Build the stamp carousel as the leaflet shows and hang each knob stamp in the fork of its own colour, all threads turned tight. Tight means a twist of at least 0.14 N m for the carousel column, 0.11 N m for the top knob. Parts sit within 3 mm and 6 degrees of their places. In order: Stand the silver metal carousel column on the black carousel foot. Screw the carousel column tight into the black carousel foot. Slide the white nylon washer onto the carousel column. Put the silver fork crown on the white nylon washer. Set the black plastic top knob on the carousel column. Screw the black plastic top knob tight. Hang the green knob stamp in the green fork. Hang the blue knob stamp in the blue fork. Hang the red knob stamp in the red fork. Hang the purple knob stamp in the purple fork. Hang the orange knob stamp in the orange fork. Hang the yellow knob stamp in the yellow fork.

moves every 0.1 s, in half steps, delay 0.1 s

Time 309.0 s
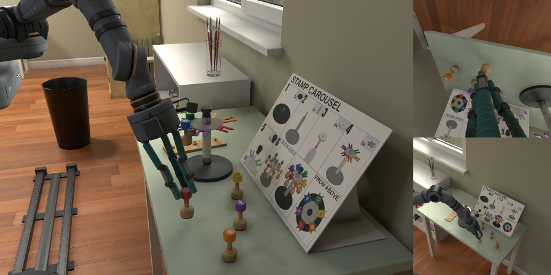C526 R488622442536592482418540541026e427514483

R553462578500506500500
R553464578500506500500
R554464577500506500500
R553464575500506500500
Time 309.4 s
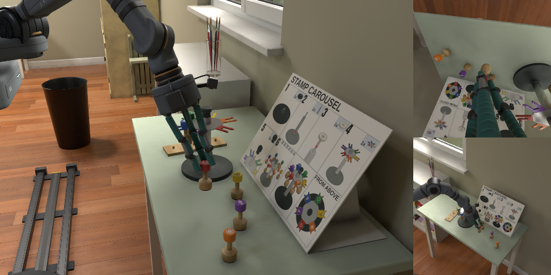C526 R498615457535592481419540543026e430511492

R553464578500506500500
R553464578502506499500
R553470578502506499500
R552478574500506500500
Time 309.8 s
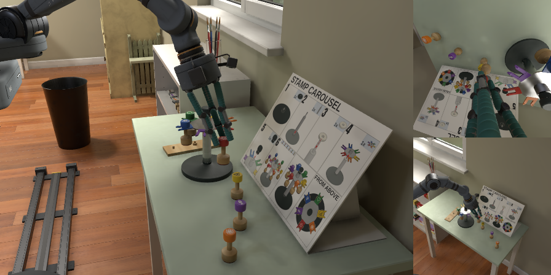C526 R510607474534592480421539547026e434511504

R543488562
R532494543499502498500
R517498523500502497500
hold
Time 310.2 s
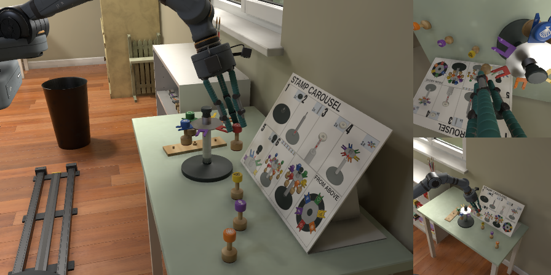C526 R518605486533592478422539549026e439514511

R501500502
hold
hold
R492498509
R483498517
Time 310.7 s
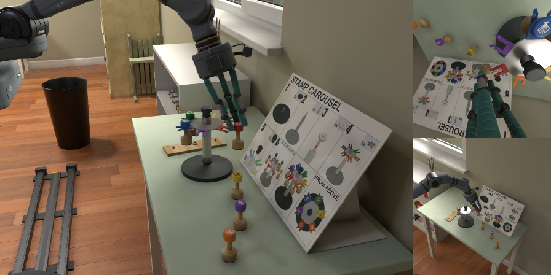C526 R518605486534592479423540549026e439515512

R475498526
R470500530
R469504528500500503500
R474506522
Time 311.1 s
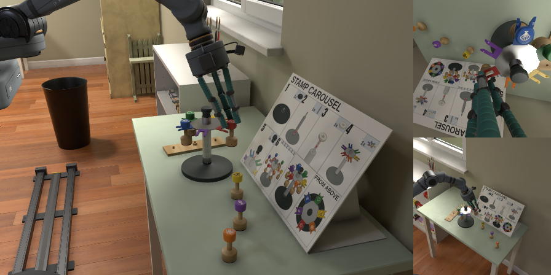C526 R513605491534592479423540549026e435512516

R482512513
R495512506500500500512
R498510501
R500504500
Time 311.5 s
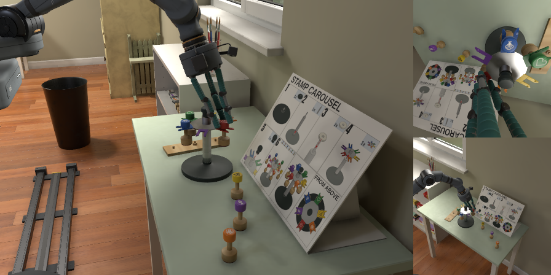C526 R510607495533592478423540549027e433511519

hold
hold
hold
R500486500
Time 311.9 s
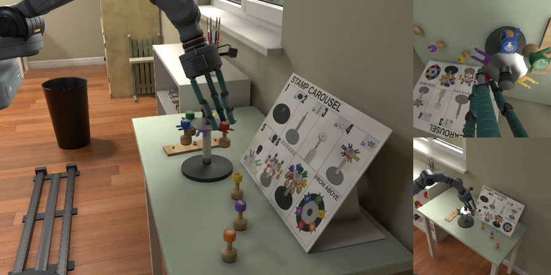C526 R510607495533592479422540549038e433511519

R500470497500500500510
R502458476500496500500
R506460451500490500500
R507488422500484500500
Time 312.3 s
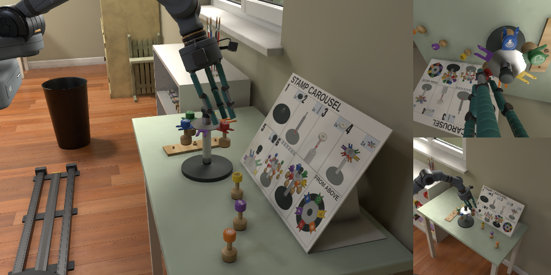C526 R510601491534592479422540547045e432507515

R511520410502478499500
R511538407502478499500
R511544407499478498500
R511546407499478498500
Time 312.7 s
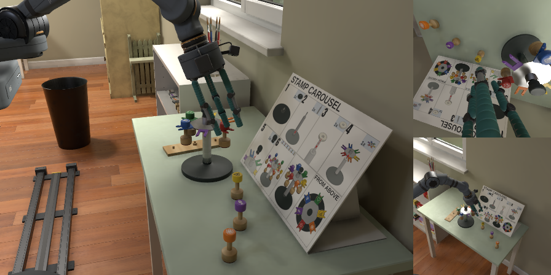C526 R512605473537592485415540535048e436510500

R510546408500478497500
R511544407500478497500
R511544407499478498500
R510542413499478498500e515554419
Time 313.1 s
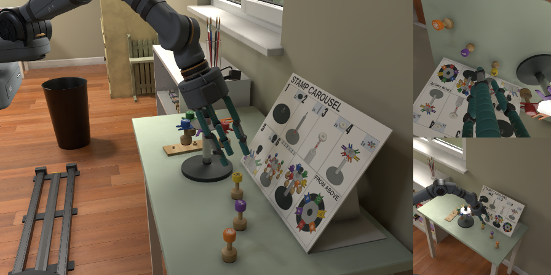C526 R514613455539591490412541523048e439516486

R511540420500480497500e510558426
R508530440500486497500
R505518459500490497500
R503508483
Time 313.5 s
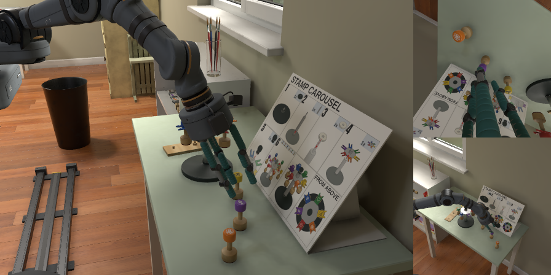C526 R516622438541591495410541510048e441527470

hold
hold
hold
R500508500500500500492
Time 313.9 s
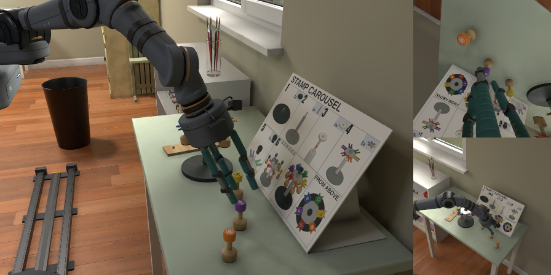C526 R516623436542591496410542508048e441528468

R498518501
R498530501
R501534502
R500532500
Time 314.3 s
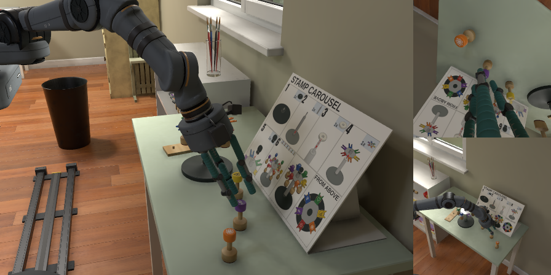C526 R516627436542591497410542509040e442532467

R500522500
hold
R500502500
hold
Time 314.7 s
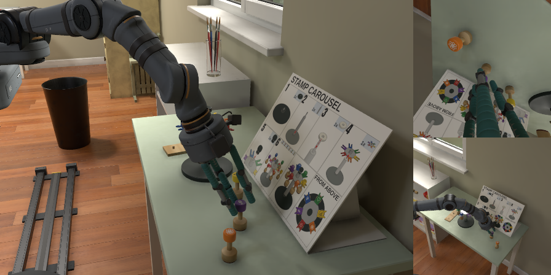C526 R516631436542591496410542508040e442534467

hold
R500500500498500501480
hold
hold
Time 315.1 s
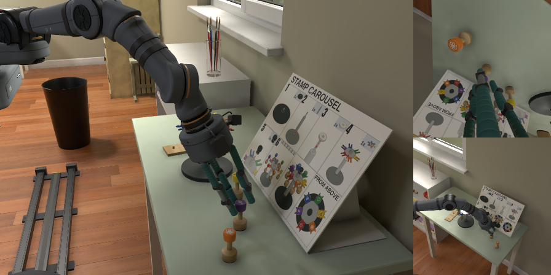C526 R516631436541591496409542508036e442534467

hold
hold
hold
R500500500500500500492
